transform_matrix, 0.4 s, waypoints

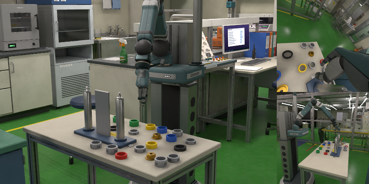R 583 243 203, -13 -6 -99, 91 39 -14, 15, tips 15 25 124, 16 67 125, 6 44 74. Base. Camera 1878 1120 593, -80 -56 -22, -57 82 -1
matrix: -0.399 0.908 -0.133 0.583 0.917 0.394 -0.058 0.243 -0.001 -0.145 -0.989 0.203; gripper: 0.015; thumb: 0.015 0.025 0.124; index: 0.016 0.067 0.125; middle: 0.006 0.044 0.074
base: 0.000 0.000 0.000

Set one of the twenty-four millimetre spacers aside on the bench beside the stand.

matrix: -0.261 0.941 -0.215 0.667 0.965 0.253 -0.063 0.176 -0.005 -0.224 -0.975 0.144; gripper: 0.007; thumb: 0.016 0.032 0.123; index: 0.016 0.060 0.124; middle: 0.006 0.044 0.073
